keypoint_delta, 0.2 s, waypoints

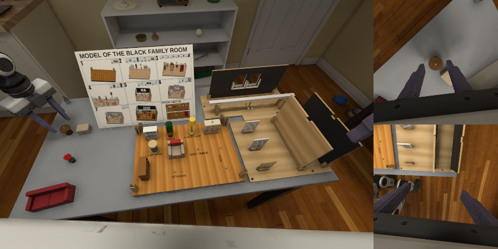R 418 275 173, 0 100 0, 100 0 2, 128. L -498 495 364, 0 100 0, 40 0 91, 54. Base. Head 2 54. Camera 562, 0 81 59, 100 0 0

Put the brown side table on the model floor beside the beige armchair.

R500500500 L501525499500501500499501500 B500500500
